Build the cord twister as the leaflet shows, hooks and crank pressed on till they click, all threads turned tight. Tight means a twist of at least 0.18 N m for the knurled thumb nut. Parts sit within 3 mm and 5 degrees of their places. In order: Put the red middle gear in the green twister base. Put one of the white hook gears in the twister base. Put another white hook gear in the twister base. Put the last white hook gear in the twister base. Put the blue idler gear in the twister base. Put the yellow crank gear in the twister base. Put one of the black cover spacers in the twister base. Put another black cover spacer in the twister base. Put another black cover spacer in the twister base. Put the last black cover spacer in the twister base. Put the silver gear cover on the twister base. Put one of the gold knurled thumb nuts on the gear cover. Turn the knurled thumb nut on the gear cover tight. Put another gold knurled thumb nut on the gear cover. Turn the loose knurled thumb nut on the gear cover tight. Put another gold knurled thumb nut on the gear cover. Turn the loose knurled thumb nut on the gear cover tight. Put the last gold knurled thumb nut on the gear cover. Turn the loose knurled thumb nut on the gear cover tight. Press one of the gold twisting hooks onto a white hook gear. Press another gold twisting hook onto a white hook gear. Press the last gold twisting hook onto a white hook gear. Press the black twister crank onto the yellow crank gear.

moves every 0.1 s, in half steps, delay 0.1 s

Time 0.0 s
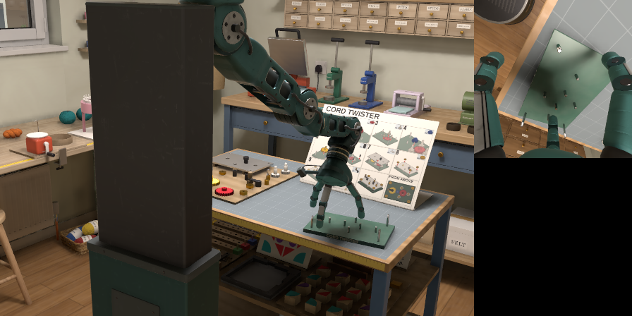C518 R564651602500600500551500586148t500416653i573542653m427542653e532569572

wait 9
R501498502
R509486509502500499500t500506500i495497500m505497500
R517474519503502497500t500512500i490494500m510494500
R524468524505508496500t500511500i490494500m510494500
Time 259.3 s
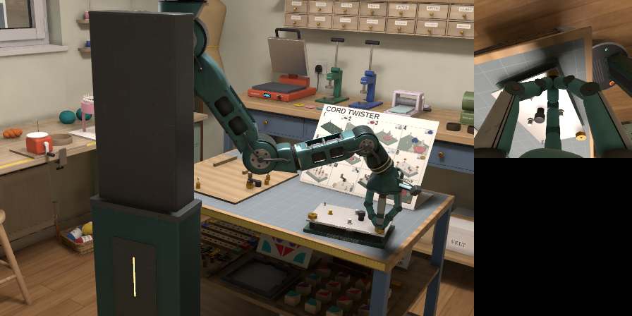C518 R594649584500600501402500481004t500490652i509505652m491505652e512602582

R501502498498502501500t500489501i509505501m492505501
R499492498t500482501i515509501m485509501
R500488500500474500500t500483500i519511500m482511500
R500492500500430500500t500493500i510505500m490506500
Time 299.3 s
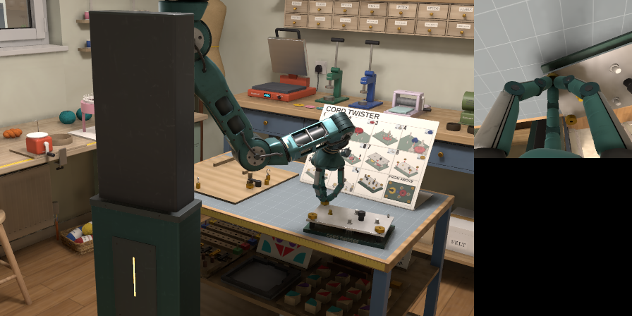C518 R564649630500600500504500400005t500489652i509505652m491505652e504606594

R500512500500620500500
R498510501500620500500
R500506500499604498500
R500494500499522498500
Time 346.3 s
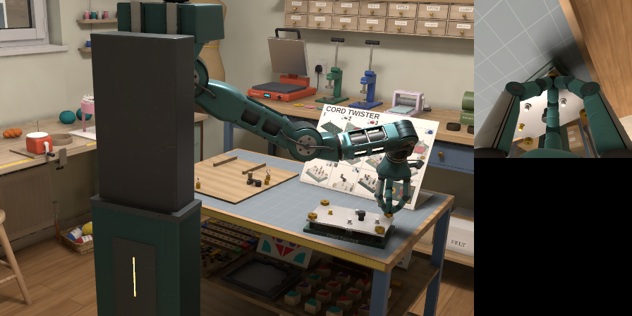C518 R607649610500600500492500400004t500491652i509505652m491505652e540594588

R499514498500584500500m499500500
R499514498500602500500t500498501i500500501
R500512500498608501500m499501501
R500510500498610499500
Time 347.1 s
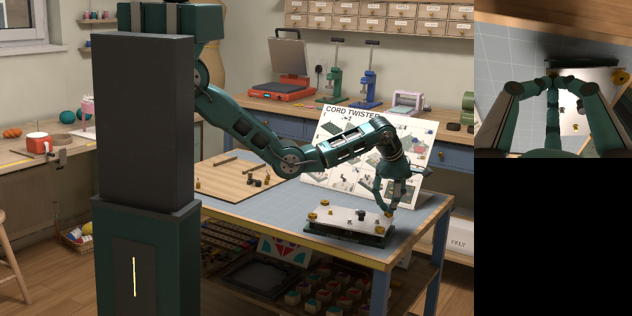C518 R607647610499600500421499438005t500489653i509505653m491505653e530609592

R502498499500398500500t500501500
R502512499502406499500
R502522499502416499500i500500499
R500518500500442500500
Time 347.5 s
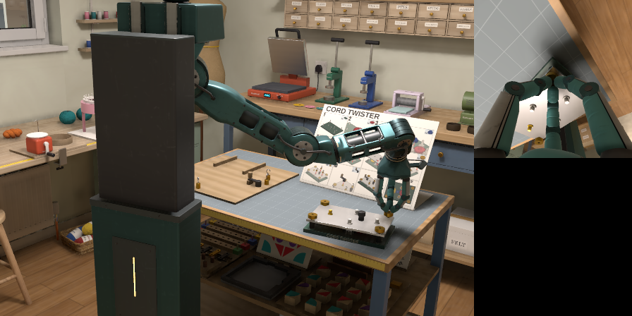C518 R607648609500600500491500400004t500490652i509505652m491505653e540595588

R498512501500476500500
Rt500499500
hold
hold
R500512500498530501500t500498501
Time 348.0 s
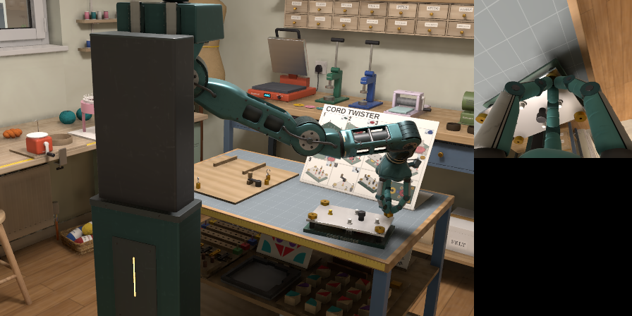C518 R607649610500600500502500400004t500490652i509505652m491505652e542591588

R500514500498568501500i500500501
R500514500498592501500
R500514500500604500500
R500514500500608500500
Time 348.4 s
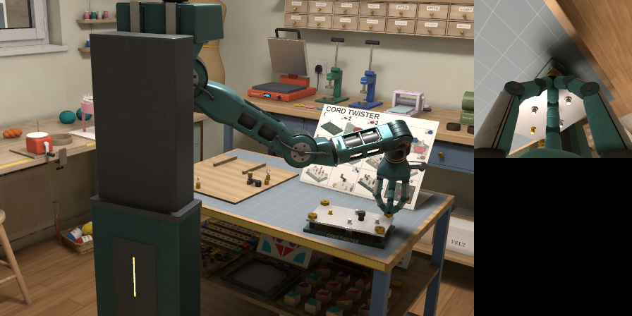C518 R607649609500600500462499408004t500490652i509505652m491505652e536601588

R501512502499610498500t500498501m499501501
R501504502499570498500i501501501
R501490502499484498500
R502484501498420501500t500498501i502501501
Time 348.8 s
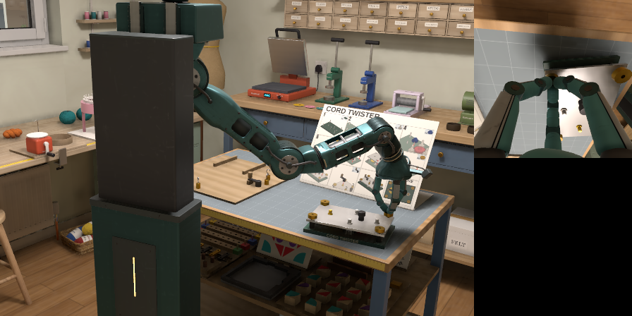C518 R607648610499600500413499451005t500489653i509505653m491505653e530609591

R504486499500398500500t500501500i501500500
R501500498502398499500
R500514500502406499500m500500499
R501522502500420500500
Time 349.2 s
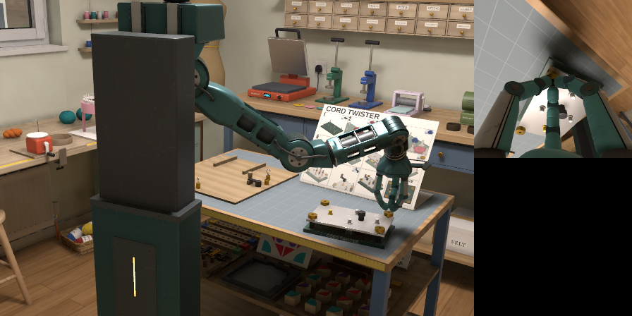C518 R607647609500600500469499405006t500489653i510506653m490506653e538598588

R502518501500478500500
R499514498500548500500
R498514499500588500500
R498514499498604501500t500498500
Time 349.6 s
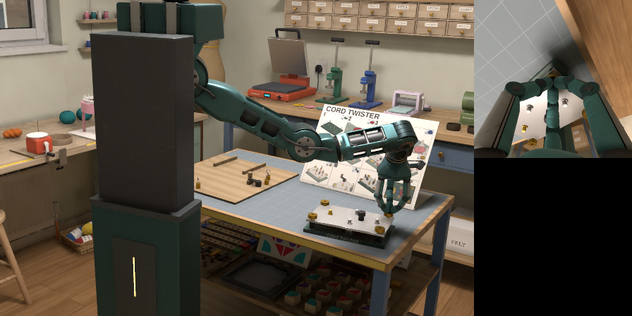C518 R607649610500600500469500405004t500490652i509505652m490506652e536602588

R498512499498610501500t500498501
R498510499500610500500m500500501
R498502501500562500500t500498501
R500490500500476500500
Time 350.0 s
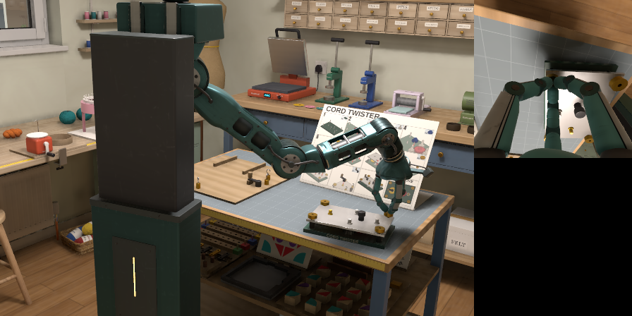C518 R607649610500600500412500452004t500490652i509505652m491505652e529609592

R500484500500416500500t500498501
R504486499499396498500t500500501
R502502499500398500500t500501500
R500514500502408499500
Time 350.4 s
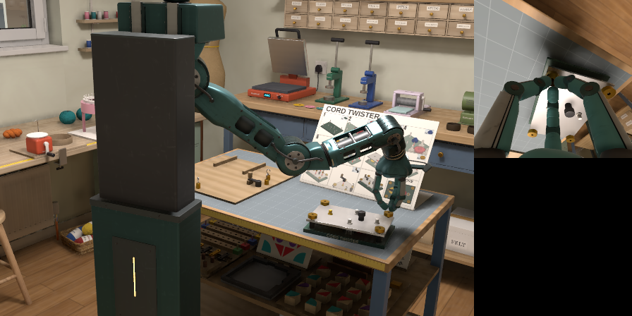C518 R607647609500600499454499411006t500488653i510506653m490506653e536601588

R500522500502424499500
R502518499500484500500
R500514500500552500500
R500516500498590501500
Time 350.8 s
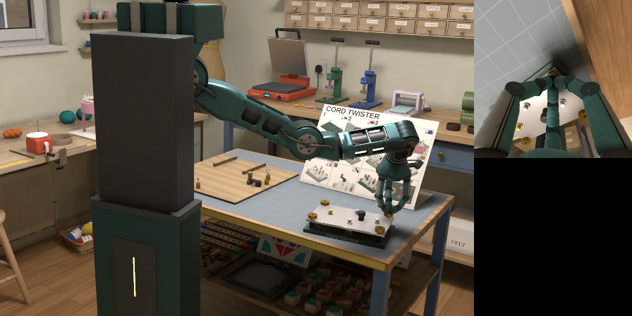C518 R607648610500600500483500401005t500490653i509505653m490506653e538598588

R500516500498606501500
R500514500499610498500t500499500
R500512500499610498500
R502502499500554500500
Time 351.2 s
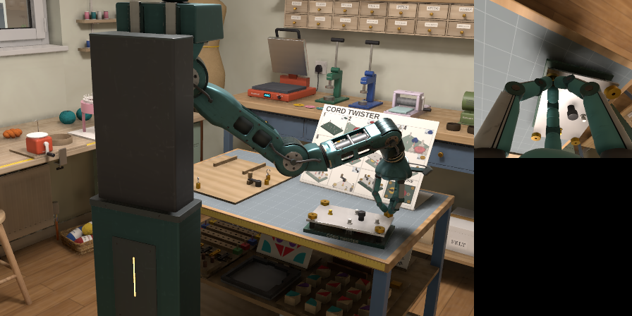C518 R607649610500600500420500441005t500489652i509505652m491505652e529609592

R502488499500466500500
R502484499500412500500
R502488499499396498500
R502502499499400498500
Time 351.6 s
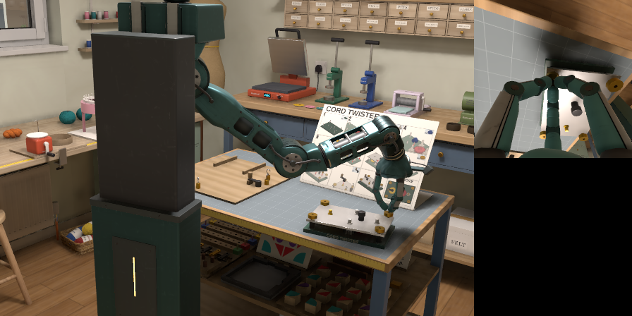C518 R607647610499600500432499427006t500489652i510506653m490506653e532606590

R502516501502410499500
R502522501502428499500
R502516499500492500500
R499514498500558500500
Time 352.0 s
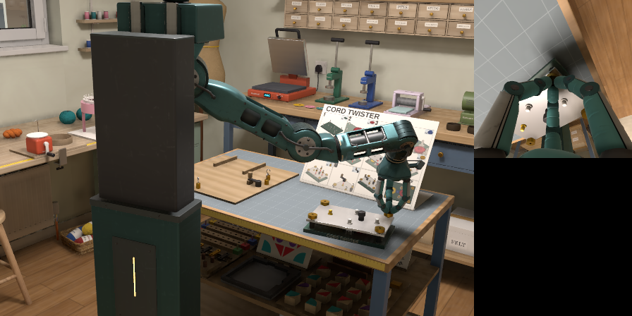C518 R607649610500600500493500400005t500489652i509505653m490506653e540595588

R499514498500592500500
R500514500498606501500
R500514500498610501500t500501500
R500510500499608498500
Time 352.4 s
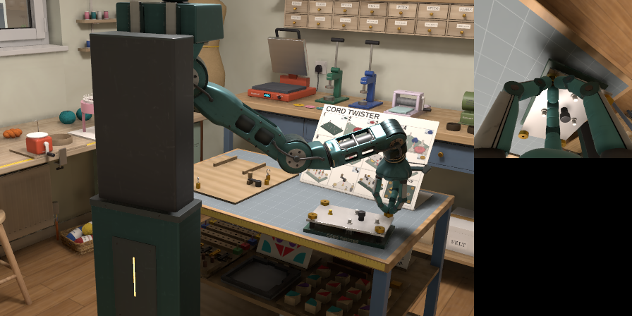C518 R607649610499600500431499427005t500489652i509505652m491505652e531607591

R500500500499546498500
R500488500500458500500
R502484499500408500500
R501490498500396500500
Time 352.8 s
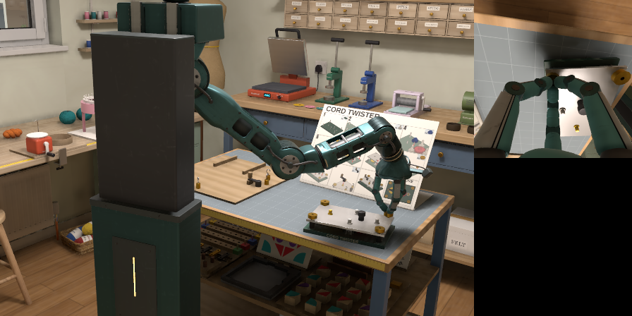C518 R607648610499600500420499440005t500490652i510505653m491505653e530608591

R500504500500400500500t500499500
R502516501502410499500
R502522501502434499500
R500514500500500500500
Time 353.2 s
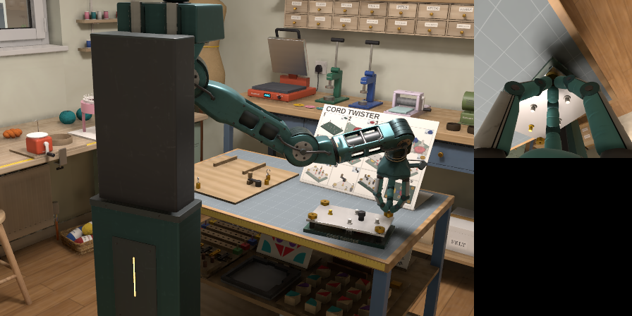C518 R607649610499600500488500401005t500489652i509505653m491505653e540594588

R499514498500562500500
R500514500500594500500
R500514500498606499500
R500512500498610499500
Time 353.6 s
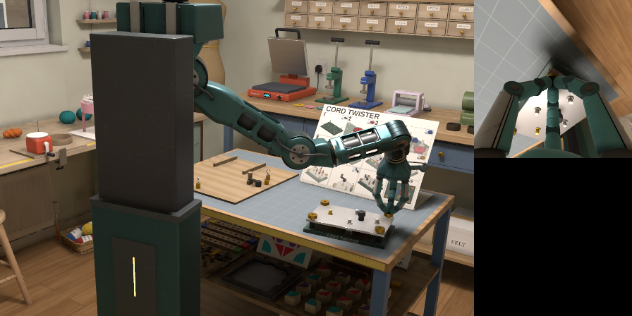C518 R607649609499600500446500416005t500489652i509505652m491505652e533606589

R500510500499604498500
R502498501499538498500
R502486501500452500500
R502484499500406500500
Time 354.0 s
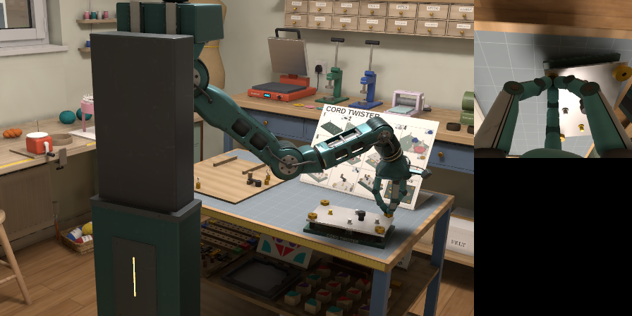C518 R607648610499600499416499446005t500489652i509505653m491505653e531608591

R501492498500396500500
R499506498502402499500
R500516500502410499500
R502522501500438500500
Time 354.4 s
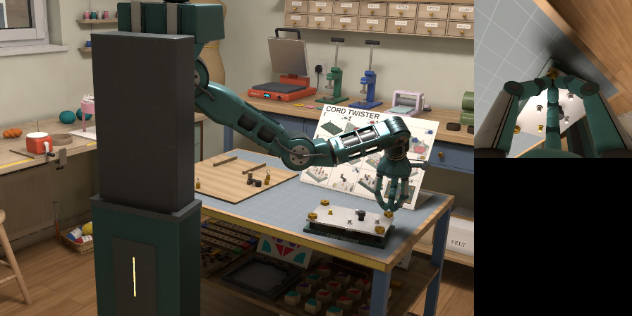C518 R607648609499600499475499403006t500489652i510506653m491505653e539597588

R502514501500506500500
R500514500500568500500
R500514500500596500500
R500514500499606498500
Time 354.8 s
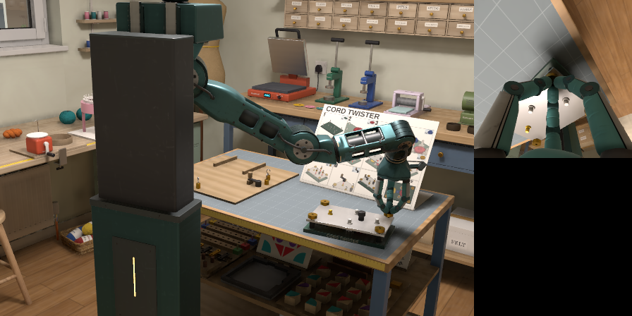C518 R607649609499600500462500408005t500489652i509505652m490506652e535603589

R500512500499610498500
R501510502499602498500
R502498501499530498500t500501500
R502486501500444500500
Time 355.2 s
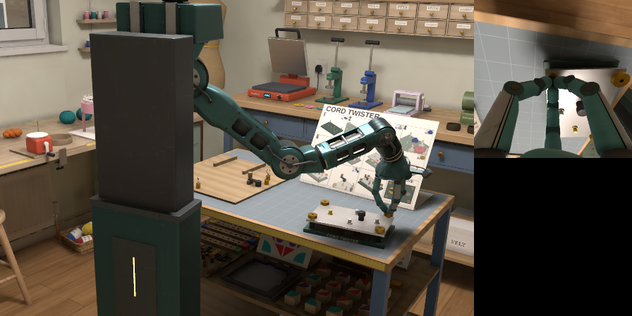C518 R607649610500600500411500454005t500489652i509505652m491505652e529609592

R504484499500404500500
R501492498500396500500
R499506498500402500500
R501518502502410499500
